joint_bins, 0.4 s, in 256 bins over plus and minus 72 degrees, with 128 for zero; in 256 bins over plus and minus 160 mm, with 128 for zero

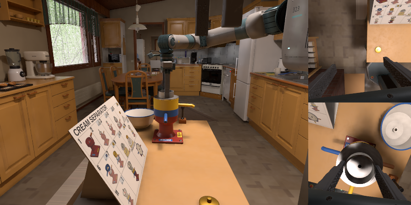R joints 73 60 -81 110 -100 88 -130, 552 -361 244, 0 0 -100, -1 -100 0, 79. L joints 105 54 -84 107 -76 105 -125, 554 320 494, 0 0 -100, 0 -100 0, 128. Torso joints 813. Base. Camera 674 667 449, -6 -97 -24, -100 6 -1

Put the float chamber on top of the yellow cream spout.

128 128 128 128 128 128 128 191 128 128 128 128 128 128 128 255 128 128 128 128
